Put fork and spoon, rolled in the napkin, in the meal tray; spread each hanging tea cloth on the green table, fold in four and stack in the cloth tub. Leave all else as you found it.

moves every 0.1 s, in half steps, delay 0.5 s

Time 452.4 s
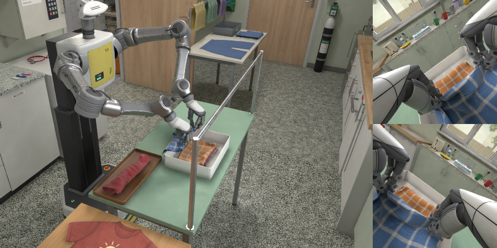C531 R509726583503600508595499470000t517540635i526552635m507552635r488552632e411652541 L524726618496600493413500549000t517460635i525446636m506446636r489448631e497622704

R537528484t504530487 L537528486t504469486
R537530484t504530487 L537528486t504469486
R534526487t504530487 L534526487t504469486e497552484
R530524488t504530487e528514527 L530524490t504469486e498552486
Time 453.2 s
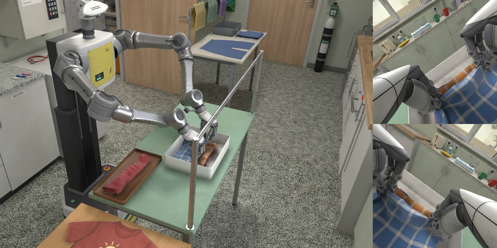C531 R526738576503600508596499470000t517540635i526552635m507552635r488552632e421660549 L540738611496600493413500549000t517460635i525446636m506446636r489448631e497638698

R498498501t504530487 Lt504469486
Rt504530487 Lt504469486
Rt504530487 Lt504469486
Rt504530487 Lt504469486
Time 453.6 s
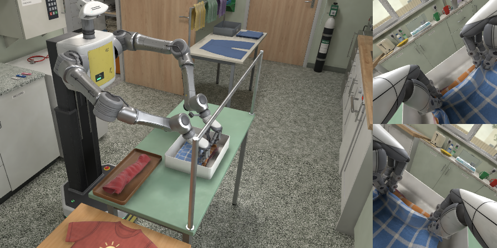C531 R531742574503600508595499470000t517540635i526552635m507552635r488552632e424661552 L545743609496600492413500549000t517460635i525446636m506446636r489448631e496644696

Rt504530487 Lt504469486
Rt503529487i495485493 Lt503470487i495518492
R499498503t501517493i497495498m500501498r500508501 L499498503t502482493i498505498m501501497r500492501
R501498502t499497498i501514501m500515500r500520501 L501498504t499503498i500488500m501488500r500480501
R503498503t497483500i501523501m500528502r500524500 L503498503t497516499i501478500m501477500r500475501
R504496505t497480500i500525499m499524501r500516499 L504498505t497521500i500482498m500480499r500484499
R504494505r500509499 L502496506i499483499m499485499r500491499
R503492503499500498500t499494500i499507500m500504499r500505499 L502494506499500498500t499506500i499493499r500495499
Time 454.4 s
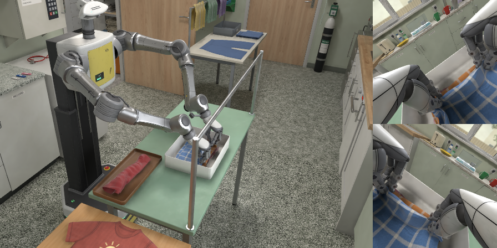C531 R531742574504600508595499470000t517540635i525552635m507552635r488552632e424662552 L546743609497600492413501548000t517460635i526446636m506446636r489448631e496644696

R503492501499500496500i500501500 L501490504497500497500i499496500m500498500
R500490500499500496500 L501490504497500497500
R498490501 L501490504
R498490501499500498500 L499492504499500498500
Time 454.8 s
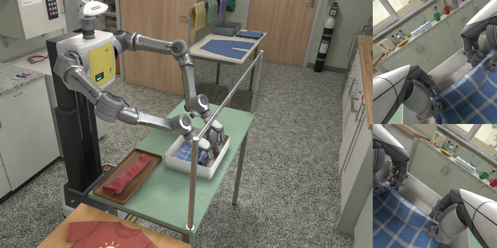C531 R532742574504600508595499470035t514525634i525575636m506577636r488575632e425662553 L547743609497600492413501548033t514475634i526426635m507425635r488425632e496644696

hold
R498494501497500499500 L499496504499500498500
L499496503
hold
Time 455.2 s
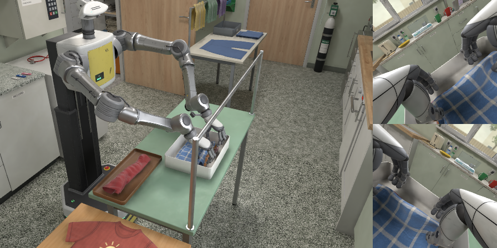C531 R533741574505600507595497470040t514522634i525579635m507579636r488579631e424661552 L548741609498600491413503548040t514478634i524421635m507421635r488421631e497644697

hold
R497496503 L497496503t500501500m500499500r500499500
R497488503499500498500t499497500i500504500m500503500r500504500 L497488503499500498500t499504500i500496500m500495500r500495500
R494474502499500496500t499493500i500507500m500507500r500508500 L496474506499500496500t499508500i500492500m500492500r500492500
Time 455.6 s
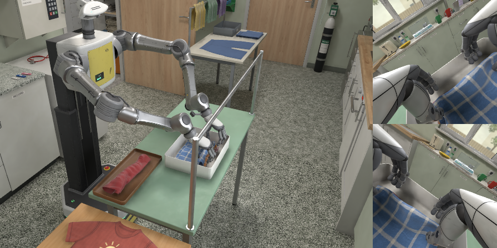C531 R533740574506600506595496470040t514522634i525579635m507579636r488579631e424661552 L548740609500600491413504548040t514478634i524421635m507421635r488421631e497644698

R490458501498500494500t498490500i500510500m500510500r500510500 L492458509498498494500t498510500i500489500m500489500r500490500
R485444501498502494500t498489500i500511500m500511500r500511500 L490444514496498495500t498511500i500489500m500489500r500489500e505464515
R475434502498502494500t498489500i500511500m500511500r500511500 L487434523496500495500t498511500i500489500m500489500r500489500
R468428498498502494500t498490500i500510500m500510500r500510500 L483430537498500494500t499509500i500491500m500491500r500491500
R459434497498500494500e465462469 L481434552498498494500
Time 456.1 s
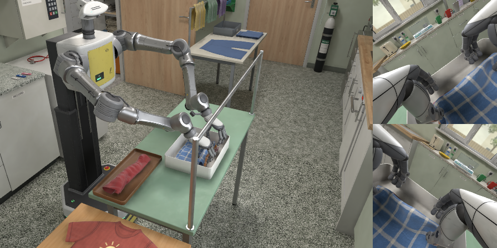C531 R533739574507600506595495470043t514521634i525581635m507581636r488581631e423661551 L548739609500600490413505548045t514480634i524419635m507419635r488418631e498642699

R454442496499500496500 L482442562
R449450493497502499500 L482450569499498498500
R449454493497502499500 L484454573499498498500e501460567
R447458492499502498500 L482460575499498498500e498464566
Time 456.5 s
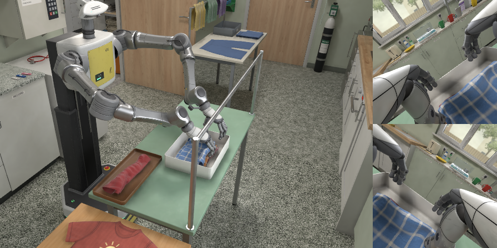C531 R529727573512599505595490469070t512508634i525594635m507594636r488595631e417655546 L546727612505599488413510548071t512493634i524405635m507405635r488404631e499633707

R445462493499500498500 L481464578499500498500e496468571
R443464493499500498500 L479464578e493472574
R441464494499500498500 L477466579500500500500e489472571
R441466494 L477468579e486474572
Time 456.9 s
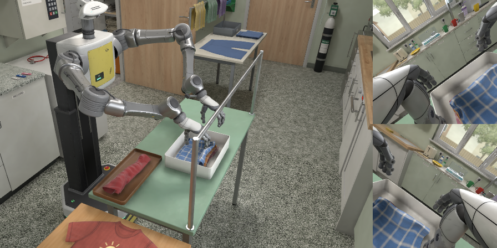C531 R520716572515599503594487468079t511503634i525598635m507599636r488599631e409648539 L543716625508599487412514546079t511496634i524401635m507401635r488401631e500623722

R441468492500500500500 L477468579500500500500e483476571
R441470492 L477472579500500500500e480480574
R441470492500500500500 L478472581e476482575
R439474495 L476476581500500500500e474484574
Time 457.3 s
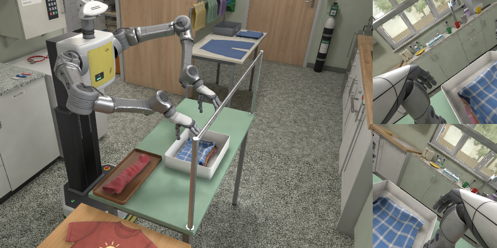C531 R509708570517599502593484468079t511503634i525598635m507599636r488599631e398643534 L539708640510598486412516546079t511496634i524401635m507401635r488401631e499617738

R439476495499500498500 L476476581
R439480493 L476480581500500500500
R438484491 L475484580
R443486493 L477488573500500500500e465516574
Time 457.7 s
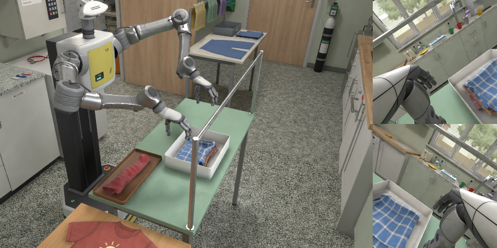C531 R497702568518598502593484468079t511503634i525598635m507599636r488599631e387638530 L534702656511598485412517545079t511496634i524401635m507401635r488401631e494612754

R452488495498500501500 L482490561
R465494497 L486494547502500499500
R476496497500500500500 L492496532
R485500499 L495498516500500500500
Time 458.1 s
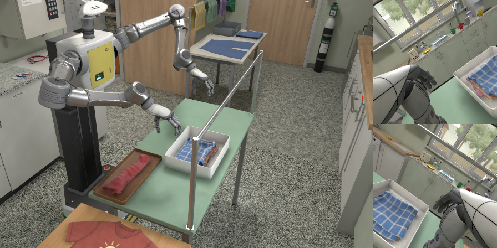C531 R485697566519598501593482468079t511503634i525598635m507599636r488599631e375634528 L530697672512598485413517545079t511496634i524401635m507401635r488401631e487610771

hold
hold
hold
hold
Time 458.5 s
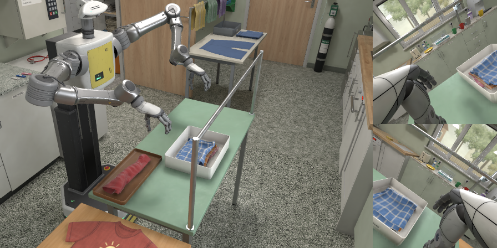C531 R476695565519598500593482468079t511503634i525598635m507599636r488599631e367632527 L526696683512598485413518545079t511496634i524401635m507401635r488401631e481612782

R508500504 L496498501
R518504509501502502500
R531512517502502506500
R542518526502502508500e568510507
R554524531502504508500e585512515
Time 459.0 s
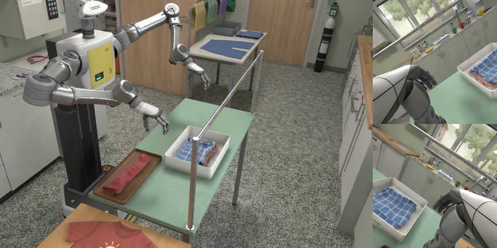C531 R475696565519598501593482468079t511503634i525598635m507599636r488599631e366632527 L526696685512598485413518545079t511496634i524401635m507401635r488401631e480612783

R561528533503504510500
R562534535503504510500
R561536533503504510500
R559540531503506510500
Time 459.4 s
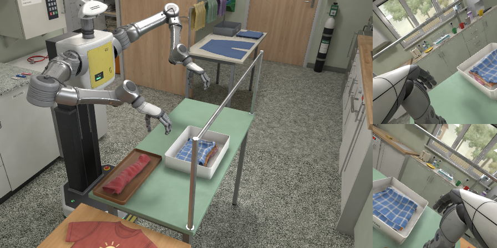C531 R480698567517599502593485467079t511503634i525598635m507599636r488599631e375634528 L526696685512598485413518545079t511496634i524401635m507401635r488401631e480612783

R557542532503506510500
R555544533504504511500
R554548531504502511500
R551552528504500511500
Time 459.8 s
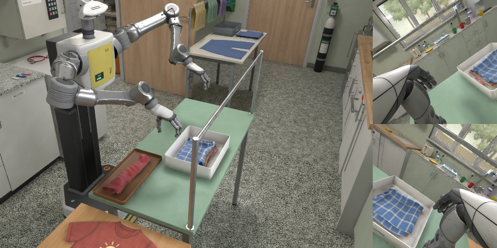C531 R492704574510599504593492464079t511503634i525598635m507599636r488599631e393638532 L526696685512598485413518545079t511496634i524401635m507401635r488401631e480613783

R546554525504500511500e562524541
R539550523504500511500
R533544519503500510500
R523534513502500506500
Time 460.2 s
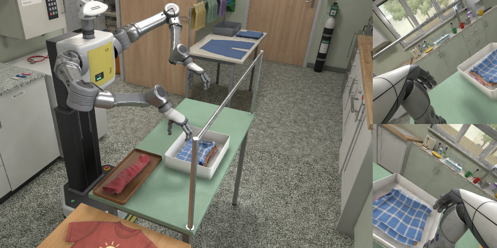C531 R504714581501600507592502461079t511503634i525598635m507599636r488599631e408644539 L526696685512598485413518545079t511496634i524401635m507401635r488401631e480613783

R513524508501498504500
R505516503
R502514499
R501516496
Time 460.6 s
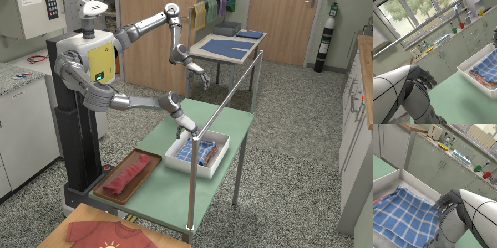C531 R513725586492599510591511461079t511503634i525598635m507599636r488599631e420648547 L526696685512598485413518545079t511496634i524401635m507401635r488401631e480612783

R504520494
R507522496
R511520496
R515518493
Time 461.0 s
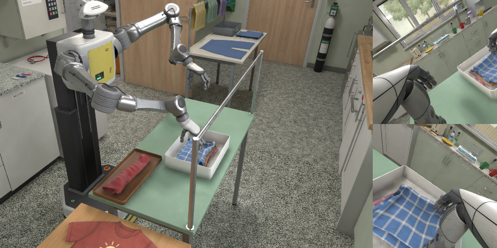C531 R516730587489599510591514462079t511503634i525598635m507599636r488599631e423651549 L526696685512598485413518545079t511496634i524401635m507401635r488401631e480612783

R516514491
R518512490
R518510490
R518510490e521506518
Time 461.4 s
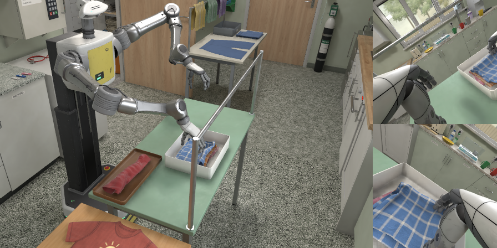C531 R518734587489599510591514462079t511503634i525598635m507599636r488599631e424654551 L526696685512598485413518545079t511496634i524401635m507401635r488401631e480612783

R518512492
R518512492
R516514491
R512512492
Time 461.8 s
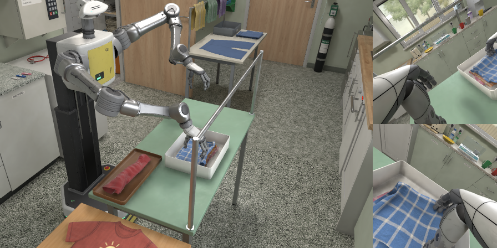C531 R522738585489599510591514462079t511503634i525598635m507599636r488599631e426657553 L526696685512598485413518545079t511496634i524401635m507401635r488401631e480612783

R508508493
R503502497
hold
R498498501
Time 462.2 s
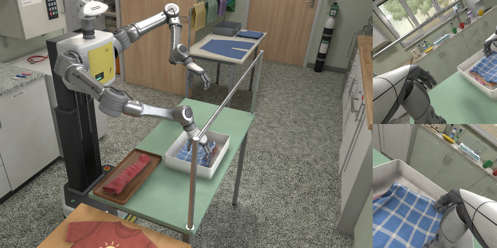C531 R526741583489599510591514462079t511503634i525598635m507599636r488599631e429658556 L526696685512598485413518545079t511496634i524401635m507401635r488401631e480613783

hold
hold
hold
hold
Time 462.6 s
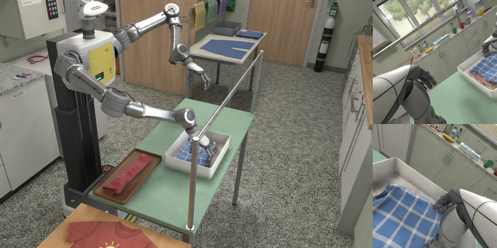C531 R528742582489599510591514462079t511503634i525598635m507599636r488599631e430659557 L526696685512598485413518545079t511496634i524401635m507401635r488401631e480613783

R497498497
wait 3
R496500499
R496502499
R497506499
R497506499
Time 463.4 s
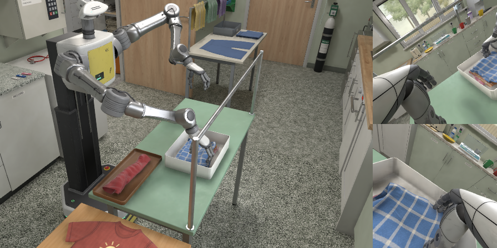C531 R528742582489599510591514462079t511503634i525598635m507599636r488599631e430659557 L526696685512598485413518545079t511496634i524401635m507401635r488401631e480613783

R498506501
R498504501
hold
hold
hold
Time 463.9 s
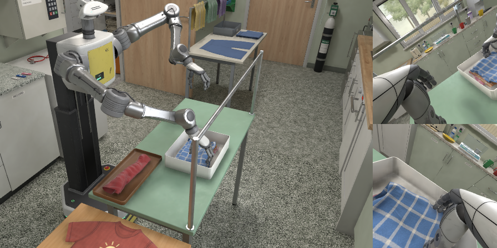C531 R528744582489599510591514462079t511503634i525599635m507599636r488599631e430660558 L526696685512598485413518545079t511496634i524401635m507401635r488401631e480613783

hold
R497490499
R497478499
R497464499
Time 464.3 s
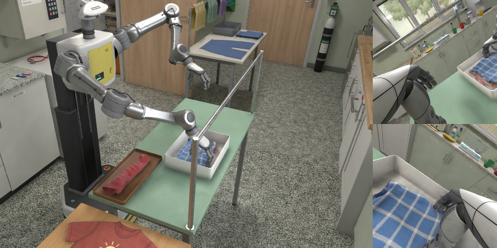C531 R528745582489599510591514462080t511503634i525599635m507599636r488599631e430661558 L526696685512598485413518545079t511496634i524401635m507401635r488401631e480613783

R496452499
R494440502e503462495
R490434503
R483430506
R475432508
R470436510500500500500
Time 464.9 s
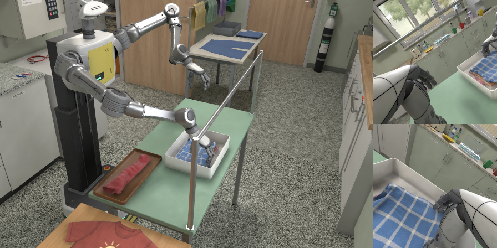C531 R529740582489599510591514462080t511503634i525599635m507599636r488599631e429657556 L526696685512598485413518545079t511496634i524401635m507401635r488401631e480613783

R468438511499500498500
R461440509498498494500e474462477
R453444505496498489500
R447448498496498487500
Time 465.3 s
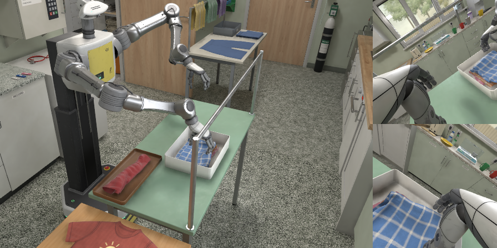C531 R526726583489599510591514462080t511503634i525599635m507599636r488599631e427648553 L526696685512598485413518545079t511496634i524401635m507401635r488401631e480612783

R444454491496496489500
R442460483497496490500
R441464479497498490500
R439466476499498490500
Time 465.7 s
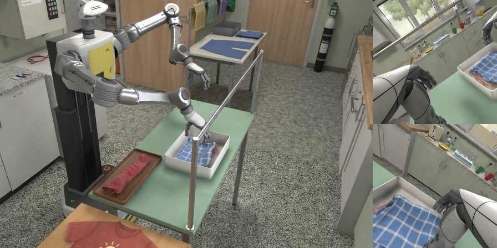C531 R520714585493599509592510462080t511503634i525599635m507599636r488599631e420641547 L526696685512598485413518545079t511496634i524401635m507401635r488401631e480612783

R439470474499498490500
R436476472497498490500e434484471
R436478472498498492500
R438480470498496492500
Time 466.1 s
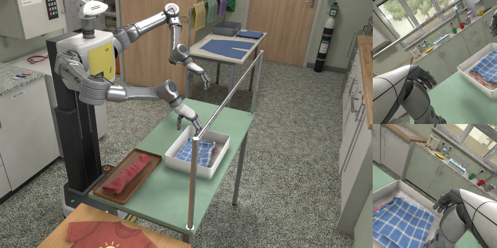C531 R509705582502600505593500464080t511503634i525599635m507599636r488599631e408637539 L526696685512598485413518545079t511496634i524401635m507401635r488401631e480612783

R437484468498498492500
R437488468498498492500
R438490470498498492500
R442494470498498494500
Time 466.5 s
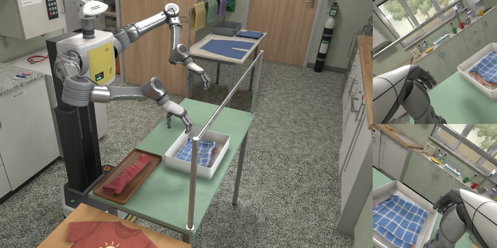C531 R497699577510599503593492465080t511503634i525599635m507599636r488599631e394634533 L526696685512598485413518545079t511496634i524401635m507401635r488401631e480613783

R450496476498498494500
R465496482
R475498489499500498500
R487498494
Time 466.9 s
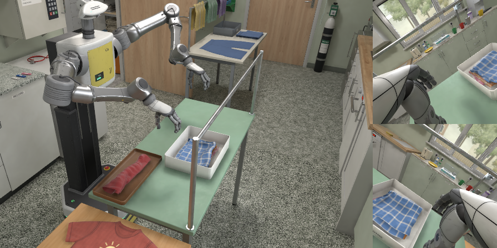C531 R485696570515599502593486467080t511503634i525599635m507599636r488599631e377633528 L526696685512598485413518545079t511496634i524401635m507401635r488401631e480613783

hold
hold
hold
hold
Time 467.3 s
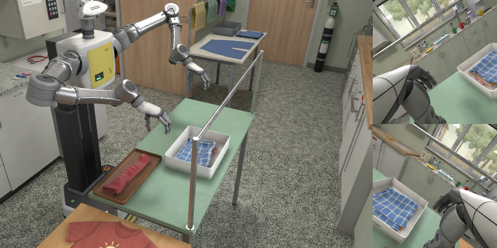C531 R476695565519598501593482468080t511503634i525599635m507599636r488599631e367632527 L526696685512598485413518545079t511496634i524401635m507401635r488401631e480613783

hold
hold
hold
hold
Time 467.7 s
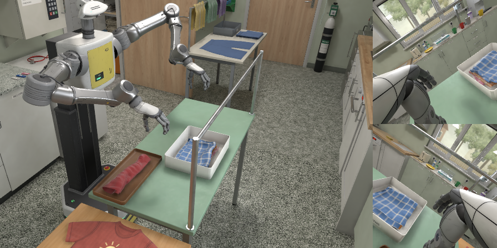C531 R475696565519598501593482468080t511503634i525599635m507599636r488599631e366632527 L526696685512598485413518545079t511496634i524401635m507401635r488401631e480613783

hold
hold
hold
hold
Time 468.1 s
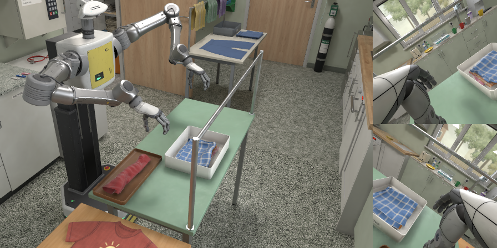C531 R475696565519598501593482468080t511503634i525599635m507599636r488599631e367632527 L526696685512598485413518545079t511496634i524401635m507401635r488401631e480613783

hold
hold
hold
hold
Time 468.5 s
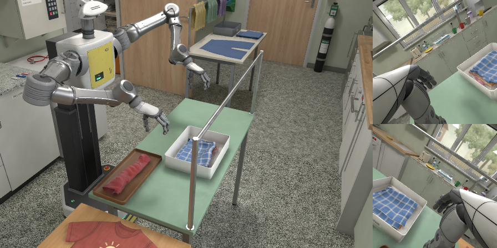C531 R475696565519598501593482468080t511503634i525599635m507599636r488599631e367632527 L526696685512598485413518545079t511496634i524401635m507401635r488401631e480613783

done
